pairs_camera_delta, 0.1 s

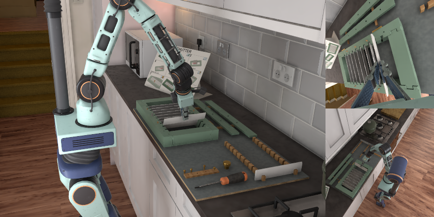R 98 31 1572, 9 59 80, 27 76 -59, 5. Base. Camera 712, 1 -93 -36

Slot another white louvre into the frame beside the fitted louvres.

position x=+0 y=+2 z=-1 grip=-5 | base forward=+0 left=+0 turn_left=+0.0
